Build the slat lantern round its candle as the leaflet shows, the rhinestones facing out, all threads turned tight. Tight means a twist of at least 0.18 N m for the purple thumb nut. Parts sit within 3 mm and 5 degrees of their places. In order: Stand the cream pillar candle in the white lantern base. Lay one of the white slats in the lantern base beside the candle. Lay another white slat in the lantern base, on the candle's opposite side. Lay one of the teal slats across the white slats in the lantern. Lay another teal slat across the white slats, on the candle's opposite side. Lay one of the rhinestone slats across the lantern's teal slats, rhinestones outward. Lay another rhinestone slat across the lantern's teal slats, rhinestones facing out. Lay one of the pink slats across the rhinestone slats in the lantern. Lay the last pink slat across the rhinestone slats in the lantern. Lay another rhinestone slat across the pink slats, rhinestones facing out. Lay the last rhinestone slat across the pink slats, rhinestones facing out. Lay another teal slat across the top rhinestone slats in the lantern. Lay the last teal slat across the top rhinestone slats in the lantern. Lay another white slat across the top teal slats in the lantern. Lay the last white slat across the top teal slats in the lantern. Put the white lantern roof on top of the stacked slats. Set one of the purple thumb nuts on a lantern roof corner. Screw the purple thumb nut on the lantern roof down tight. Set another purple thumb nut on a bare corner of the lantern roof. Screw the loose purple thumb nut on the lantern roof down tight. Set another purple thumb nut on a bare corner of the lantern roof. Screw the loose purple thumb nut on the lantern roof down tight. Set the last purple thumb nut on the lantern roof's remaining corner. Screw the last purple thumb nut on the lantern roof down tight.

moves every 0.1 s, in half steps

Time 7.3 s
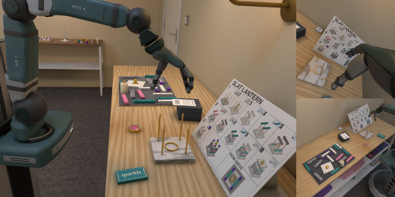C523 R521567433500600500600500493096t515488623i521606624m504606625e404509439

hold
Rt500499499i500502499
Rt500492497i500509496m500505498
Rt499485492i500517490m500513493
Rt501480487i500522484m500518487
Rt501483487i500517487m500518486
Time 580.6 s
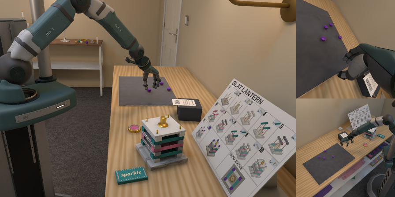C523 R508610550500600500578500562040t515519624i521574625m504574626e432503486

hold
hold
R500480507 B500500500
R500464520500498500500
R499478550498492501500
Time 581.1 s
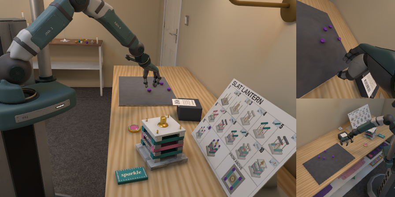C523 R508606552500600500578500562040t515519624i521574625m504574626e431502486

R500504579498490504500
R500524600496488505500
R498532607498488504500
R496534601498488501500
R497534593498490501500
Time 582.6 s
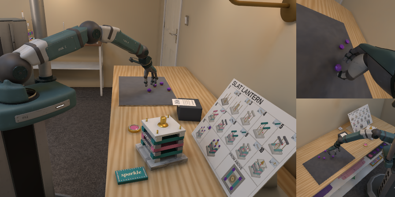C523 R507622593495600495567507574040t515519624i521574625m504574626e438537509

R500546500
R500534500502500499500
R499518498
hold
hold
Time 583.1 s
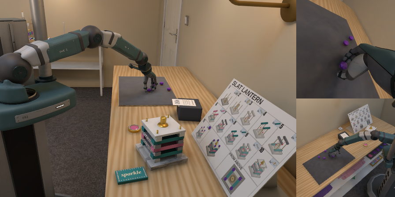C523 R507630592496600495567506574040t515519624i521574625m504574626e439541510

hold
Rt500505500i500496500m500495500
hold
Ri500496500m500495500
Rt500504500i500496500m500494500
Ri500496500m500495500
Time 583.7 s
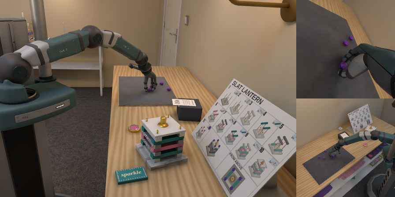C523 R507630592496600495567506574027t515525624i521568625m504567626e439541510

Rt500503500i500496500m500494499
Rt500503500i500496500m500494500
Rt500504500i500496500m500495500
Rt500499500i500496500m500498500
Rt500502499i500499499
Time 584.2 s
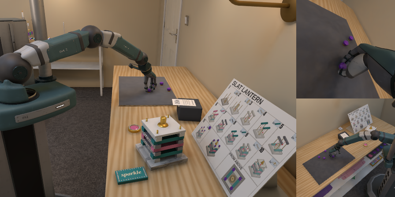C523 R507629592496600495567506574021t515526625i521564625m504561626e439541510

Rt500509498i499496499m500497499
Rt501516496i499493498m500496498
Rt501514497
Rt501510497i500493498m501495498
hold
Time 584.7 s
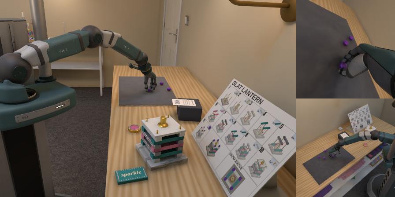C523 R507630592496600495567506574019t516529624i521564625m504561625e439541510

Rt500510498
hold
R502486496
R507464490500502500500
R522452469500506500500
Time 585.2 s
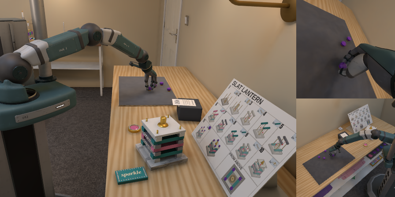C523 R509625591496600495567506574019t515528624i521563625m504561625e439538509

R540456439500510500500
R556466413500514500500
R563472399500518500500
R564476390500520500500
R562478387500520500500t501512497
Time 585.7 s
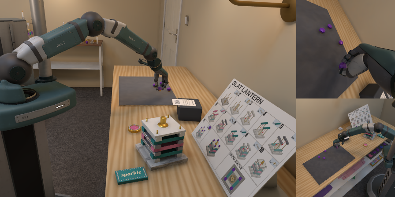C523 R524617566495600497578506562019t515528624i521563625m504561625e443526498

R559478382500520500500i499493498m500495498
R555476380500520500500
R549476379500518500500
R542476377498518501500t502513496i500492498
R538476375498520501500t502514496
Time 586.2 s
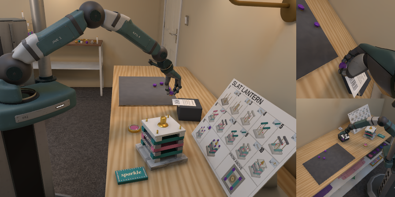C523 R537610534495600497588506547018t516529624i521564625m504561625e447516484

R534476372500520500500t502515496i500491497m500494498
R529476371500520500500t501513496i499491497m500495498
R523476371500520500500t501511497i499492498
R519476371500520500500t501513496i499491497
R513476370500522500500t501515496m500494498
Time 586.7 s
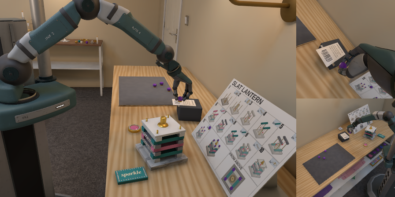C523 R543604501495600499596506528018t516529624i521563625m504561625e446507469

R508476369500522500500i499490497
R502474368500520500500
R495474369500520500500m501495498
R490474369500522500500
R486474370500522500500
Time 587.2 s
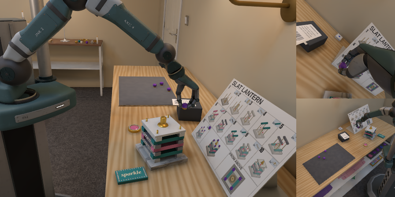C523 R542597466495600500600505508018t516529624i521564625m504561625e441499455

R479476370498522501500
R473476377498520501500
R473476387500520500500
R474480401500518500500
R473488414500516500500
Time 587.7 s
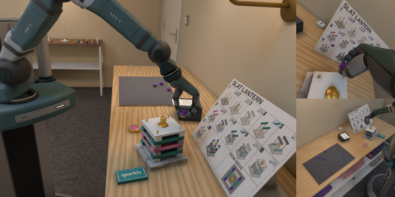C523 R535591437495600501599505489018t516529624i521564625m504561626e434493444

R477500433498512501500
R487514458t500510497i500493498m500496498
R494520477500502500500
R497512490500502500500
hold
